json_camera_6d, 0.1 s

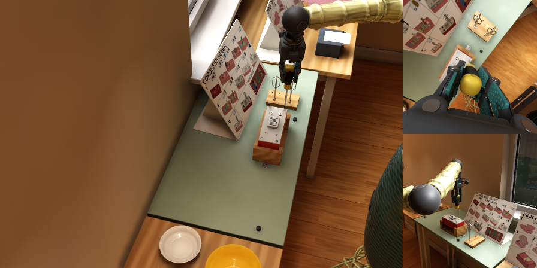R 311 -212 1673, 5 66 75, 100 -4 -2, 31. Base. Camera 1393, -4 -67 -74
{"arm": {"position": [0.311, -0.212, 1.673], "rotation": [-0.017, -0.747, 0.665, 0.999, -0.044, -0.023], "gripper": 0.031}, "base": [0.000, 0.000, 0.000]}

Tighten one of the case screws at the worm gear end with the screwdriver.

{"arm": {"position": [0.310, -0.212, 1.673], "rotation": [-0.446, -0.658, 0.606, 0.894, -0.359, 0.268], "gripper": 0.022}, "base": [0.000, 0.000, 0.000]}
